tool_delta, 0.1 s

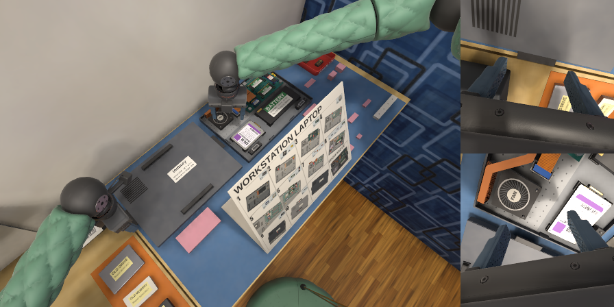R -24 705 471, -1 100 -1, 100 1 -5, 80. L -319 726 145, 0 100 0, 71 0 -70, 80. Base. Camera 793, -2 90 43, 100 2 0

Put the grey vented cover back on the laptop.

R481490500499499526500 L500500500 B500500500
